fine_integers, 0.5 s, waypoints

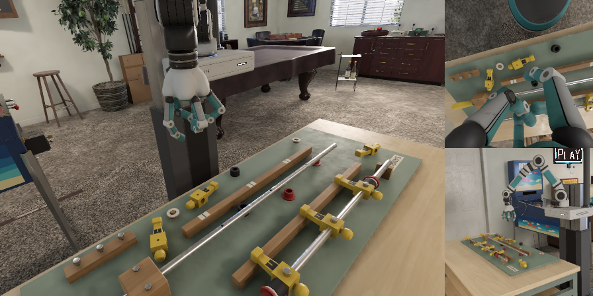R 419 -311 223, -5 1 -100, 93 37 -4, 39, tips 0 28 100, 27 -9 147, 16 22 108, -16 22 108, -27 -9 147. Base. Camera 865 -600 452, -67 58 -47, 67 74 -6
41872,-31056,22345,-17354,-25600,288,3903,0,2836,9990,2710,-867,14673,1586,2170,10782,-1615,2202,10835,-2718,-877,14676,0,0,0

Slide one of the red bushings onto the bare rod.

43847,-29008,20537,-21834,-21792,499,3871,0,2834,10038,2697,-865,14677,1584,2177,10791,-1568,2241,10812,-2705,-875,14680,2,11,-1
